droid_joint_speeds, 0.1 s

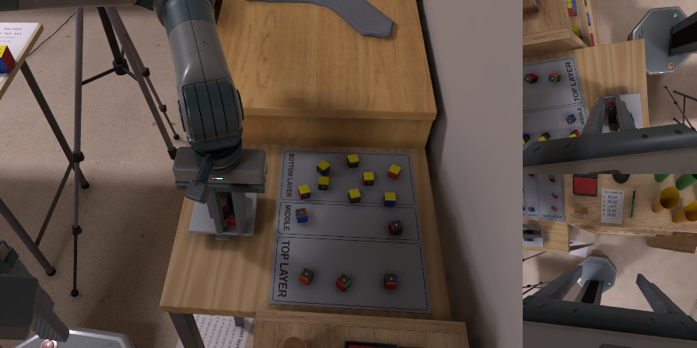R joints 100 36 -78 131 -72 98 -83, 422 -131 1196, 0 0 -100, 0 -100 0, 128. L joints 57 51 -76 121 -113 90 162, 484 252 907, 0 0 -100, -100 -8 0, 24. Torso joints 815. Base. Camera 648 -196 1603, -14 62 -77, 98 17 -5

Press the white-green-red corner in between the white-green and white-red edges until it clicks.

[0.00, 0.00, 0.00, 0.00, 0.00, 0.00, 0.01, 0.00, 0.00, -0.02, 0.00, 0.00, -0.01, 0.01, 0.02, 0.81, 0.000, 0.000, 0.000, 0.00]
